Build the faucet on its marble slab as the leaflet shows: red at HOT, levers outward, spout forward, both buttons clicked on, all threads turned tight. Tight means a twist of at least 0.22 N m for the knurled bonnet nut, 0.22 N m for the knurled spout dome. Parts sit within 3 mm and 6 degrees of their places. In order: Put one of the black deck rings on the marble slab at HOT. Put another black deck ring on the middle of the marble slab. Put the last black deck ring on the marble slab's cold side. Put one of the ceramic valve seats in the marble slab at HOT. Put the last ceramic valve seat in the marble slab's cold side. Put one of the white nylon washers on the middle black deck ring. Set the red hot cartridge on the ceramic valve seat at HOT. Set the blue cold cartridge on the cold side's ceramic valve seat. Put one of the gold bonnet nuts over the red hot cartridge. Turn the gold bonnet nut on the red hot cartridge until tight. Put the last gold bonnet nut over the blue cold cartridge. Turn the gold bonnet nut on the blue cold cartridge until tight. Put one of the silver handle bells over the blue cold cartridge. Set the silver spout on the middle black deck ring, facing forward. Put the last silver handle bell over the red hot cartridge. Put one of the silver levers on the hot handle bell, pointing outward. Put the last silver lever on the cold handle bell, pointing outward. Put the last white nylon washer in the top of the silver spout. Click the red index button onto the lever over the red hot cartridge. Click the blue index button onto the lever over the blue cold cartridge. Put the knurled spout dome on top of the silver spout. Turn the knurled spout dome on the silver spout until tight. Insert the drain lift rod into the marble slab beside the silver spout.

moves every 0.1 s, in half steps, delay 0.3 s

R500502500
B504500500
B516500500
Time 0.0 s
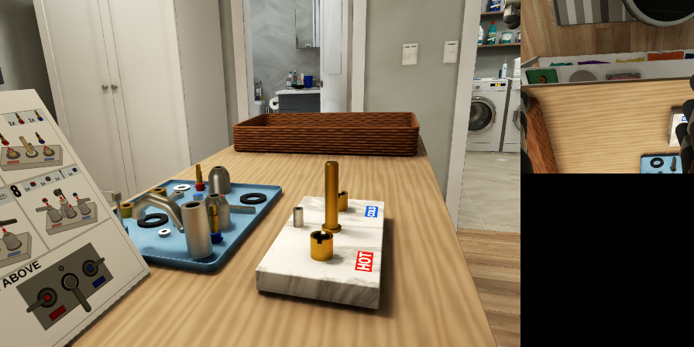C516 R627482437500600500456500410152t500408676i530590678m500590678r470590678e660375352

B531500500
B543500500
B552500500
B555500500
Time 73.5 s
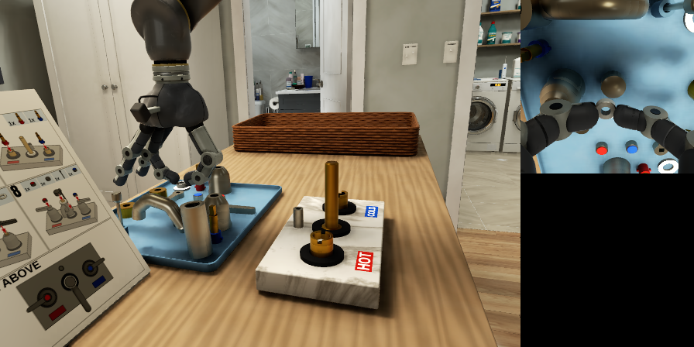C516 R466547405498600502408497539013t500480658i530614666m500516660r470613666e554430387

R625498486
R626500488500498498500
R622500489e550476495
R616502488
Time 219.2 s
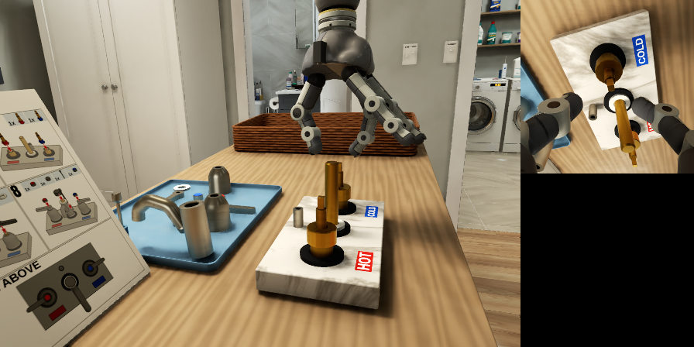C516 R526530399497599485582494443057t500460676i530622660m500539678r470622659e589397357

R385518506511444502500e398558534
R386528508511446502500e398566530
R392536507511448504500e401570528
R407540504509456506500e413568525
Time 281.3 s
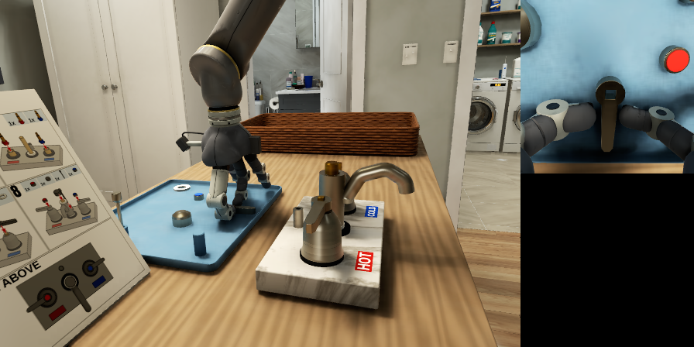C516 R484567419502600505532495595020t500477657i530625657m500521660r470624657e550429379

Rt500504501m500495500
Rm500495500
Rt500504500m500495500
Rm500495500
Rt500499500m500498499
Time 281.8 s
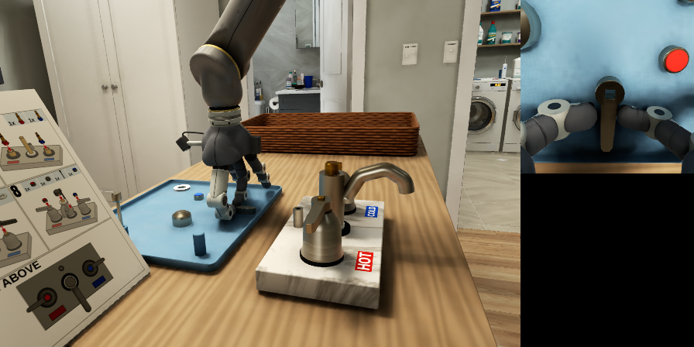C516 R484567419501600505532495595016t500479658i530625657m500518660r470624657e550429379

Rt500501499i500497503m500495497r500497503
Rt500503498i500493506m500492495r500494505
Rt500504497m500491495r500493506
Rt500506498i500492506m500491496r500492506
R502500500i500492506r500492506
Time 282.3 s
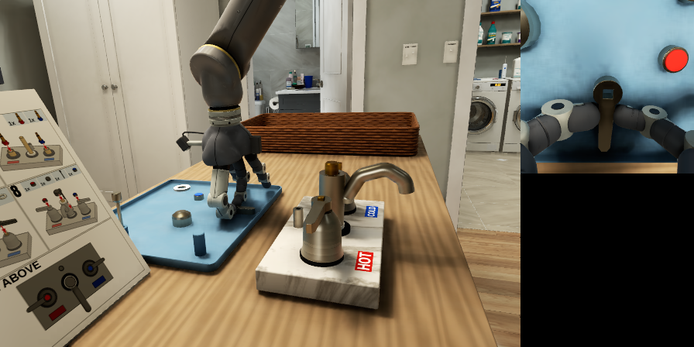C516 R484567419502600505532495595011t500481657i530624657m500515660r470624657e550429379

R502498500i500492506r500492506
R502498500i500492505r500492505
R502492500i500492505r500492505
R502488498i500492505r500492505
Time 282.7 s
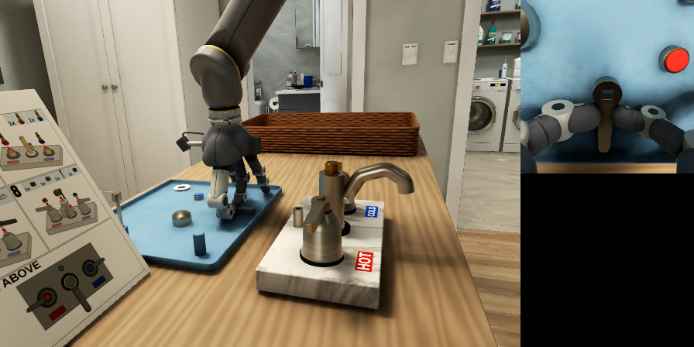C516 R484567419502600505532495595009t500482657i530615665m500514660r470615665e550429379

R504482497i500492505r500492505
R504478499i500493504r500492504
R502470500
R502468500i500498501r500495502
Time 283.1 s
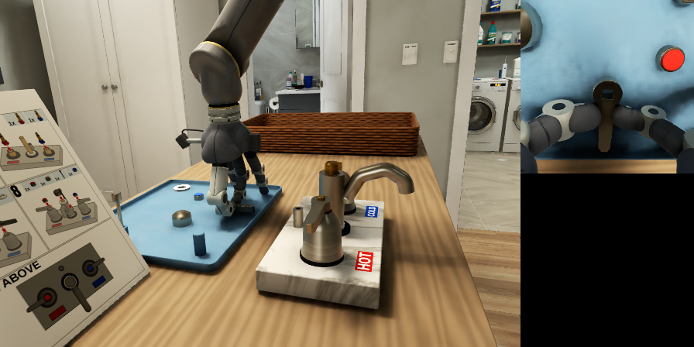C516 R484565419502600505532495595009t500482657i530604672m500514660r470604672e551428378

R504480497
R504494497
R502500500
hold
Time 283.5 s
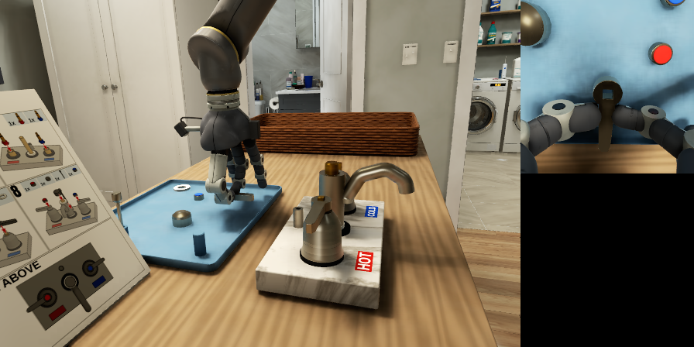C516 R484559419501600505532495595009t500482657i530599675m500514660r470597675e553425377

R506498499500496500500
R521486492500484500500
R540470487500468500500
R556454482500454500500
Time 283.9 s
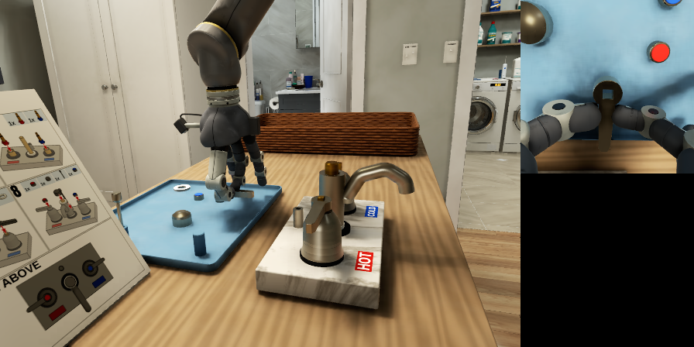C516 R484559419502600505532495595009t500482657i530599675m500514660r470596676e553425377

R568446480500444500500
R579440476500434500500
R587436473500426500500
R589440472500424500500
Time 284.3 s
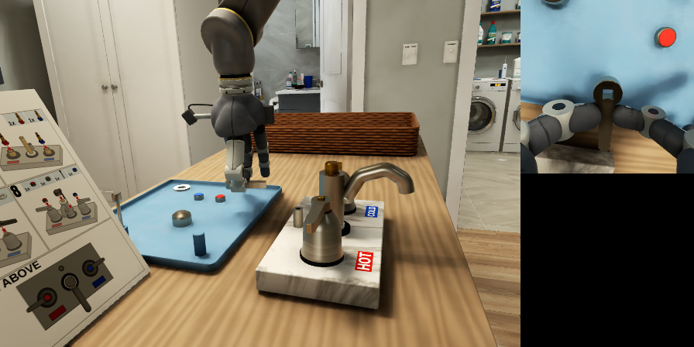C516 R492552416500600506509494599009t500482657i530599675m500514660r470596676e561417376

R589452474500426498500
R587470475498428498500
R581484474498430498500
R571496477498440498500
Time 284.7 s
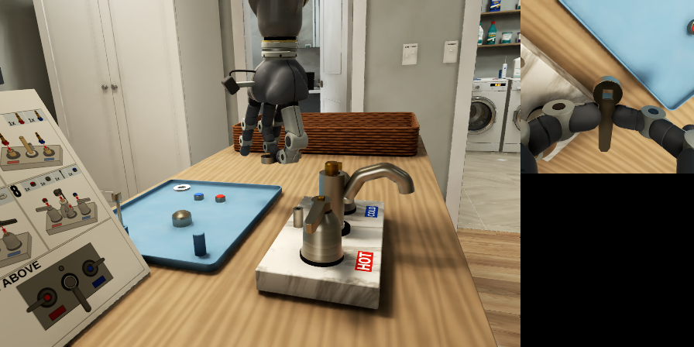C516 R510539411496600506455493589009t500482657i530599675m500514660r470596676e582403371

R558504482498452498500
R543510488498464498500
R531512491498474498500
R517508495500488500500
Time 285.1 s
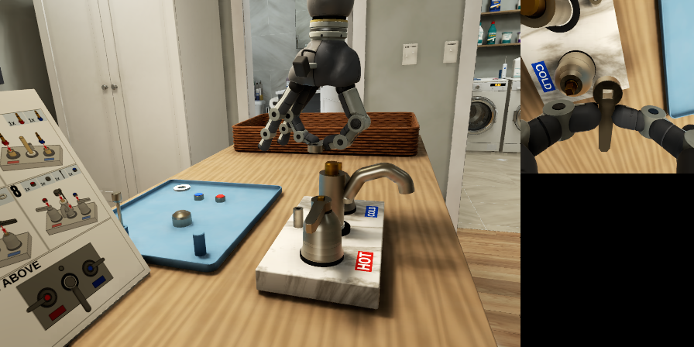C516 R527534405494600503416493554009t500482657i530599675m500514660r470596676e597396365

R508502497500498500500
hold
R502500500
R502500500
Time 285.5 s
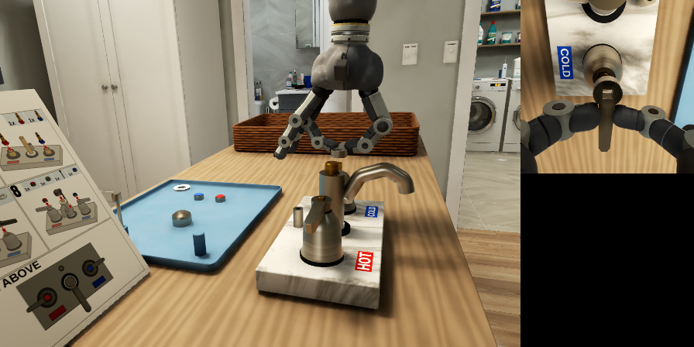C516 R533536404493600502407493536009t500482657i530599675m500514660r470596676e600395364

hold
R502502500500500498500
R502506500497500496500
R502510500497500496500
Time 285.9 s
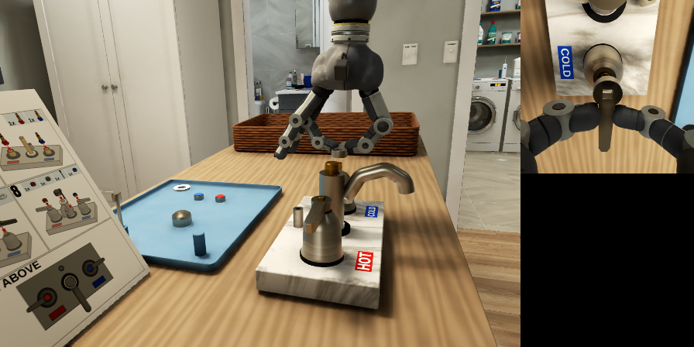C516 R534536403494600501407494537009t500482657i530599675m500514660r470596676e600395364

R504510499499500496500
R504508497
hold
R504504499
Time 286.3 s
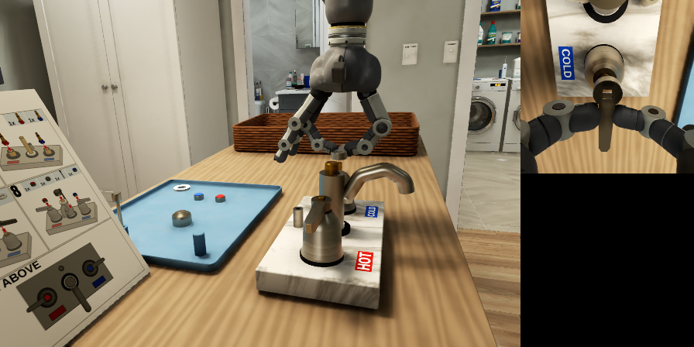C516 R533538404496600500407496537009t500482657i530599675m500514660r470596676e598396366

hold
R502502500
R502502500
R504504497
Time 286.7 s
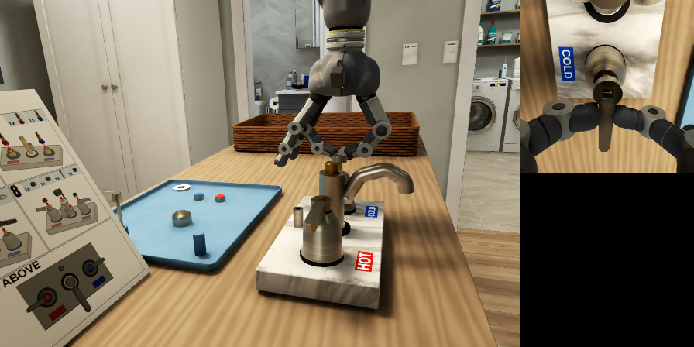C516 R534539404497600500407498537009t500482657i530599675m500514660r470596676e597397367

R504504497
hold
R502504500
hold
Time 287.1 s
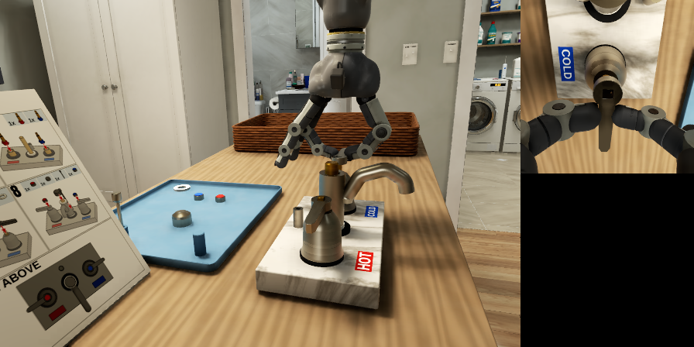C516 R534539403497600500407498537009t500482657i530599675m500514660r470596676e597397367

hold
hold
R502490498
R502480498
